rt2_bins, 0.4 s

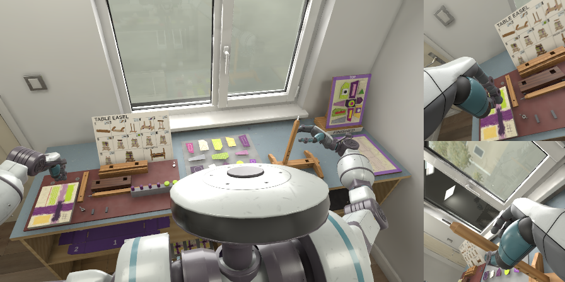R 773 -555 252, 2 100 -1, 100 -2 2, 44, tips 22 26 153, 30 90 154, 6 91 154. L 659 583 278, 0 0 -100, -98 -17 0, 0, tips 18 -60 147, 33 -56 151, 4 -64 154. Base. Camera -136 110 1112, 73 -16 -67, -19 -98 2

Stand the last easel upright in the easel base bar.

0 128 127 128 128 128 128 160 128 128 128 128 128 128 128 128 128 128 128 128 128 128 128 255 126 143 133 129 119 132 127 122 131 128 128 128
